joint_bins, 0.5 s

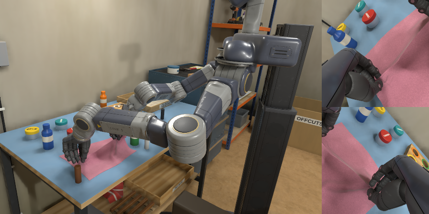R joints -27 60 -57 61 10 -93 78, 497 177 55, 1 0 -100, 99 -13 1, 0, tips 18 37 122, 21 56 124, 4 46 125, -12 47 121, -28 88 110. L joints 65 70 -89 73 91 -53 -36, 561 337 31, 1 0 -100, -81 59 -1, 0, tips 17 -41 122, 20 -55 125, 4 -48 125, -13 -47 122, -28 -49 109. Torso joints 536. Base. Camera 138 969 501, 21 -92 -33, -97 -24 7

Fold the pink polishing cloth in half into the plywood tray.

128 128 128 128 128 128 128 0 128 128 128 128 128 128 128 128 128 128 128 128 128 128 128 130 135 133 134 130 119 134 0 128 128 128 128 128 128 128 128 128 128 128 128 128 128 128 128 128 128 128
